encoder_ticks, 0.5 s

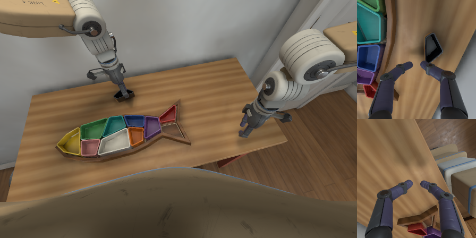R joints 100 33 -118 127 -67 -7 21, 292 -235 959, 0 0 -100, -94 35 0, 16, tips 0 -16 146, 0 16 147. L joints 98 17 -122 73 -63 15 -7, 465 227 951, 1 0 -100, 91 42 0, 16, tips 0 17 146, 0 -16 146. Torso joints 600. Base. Head 0 63. Camera 81 0 1449, 45 0 -89, 0 -100 0
3189,2425,711,3496,1282,1972,2289,16,0,-16,146,0,16,147,3163,2238,658,2883,1336,2217,1970,16,0,17,146,0,-16,146,600,0,0,2048,2047,2764

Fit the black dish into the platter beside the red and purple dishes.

3189,2425,711,3497,1282,1972,2290,16,0,-17,146,0,16,147,3117,2233,625,2776,1368,2238,1913,16,0,17,146,0,-16,146,600,0,0,2048,2047,2763
